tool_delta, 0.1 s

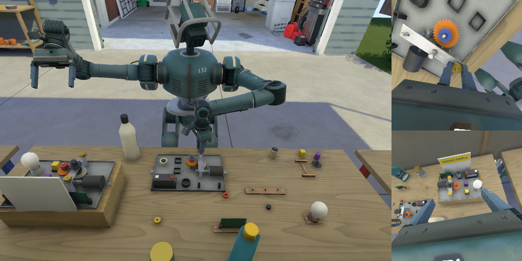R -489 335 683, 7 69 -72, -100 0 -9, 110. L 35 664 727, 0 100 0, -41 0 91, 22. Base. Camera 743, 1 61 79, 100 -2 0

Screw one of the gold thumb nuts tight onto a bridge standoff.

R500500500 L500499501500500557496 B500500500
